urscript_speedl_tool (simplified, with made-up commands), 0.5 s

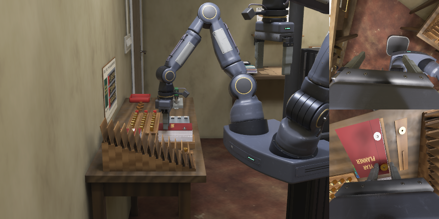R 1 519 1713, 0 100 0, -15 0 -99, 32. L 290 175 1115, 0 100 0, -37 0 93, 110. Base. Camera 619, 0 25 97, 100 1 0

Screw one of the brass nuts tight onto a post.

right: speedl(in_tool([0.000, -0.001, 0.001, 0.00, 0.00, 0.03]), a=5)
right: rq_move(255)
left: speedl(in_tool([0.000, 0.000, 0.000, 0.00, 0.00, 0.00]), a=5)
left: rq_move(0)
set_base([0.000, 0.000, 0.000])
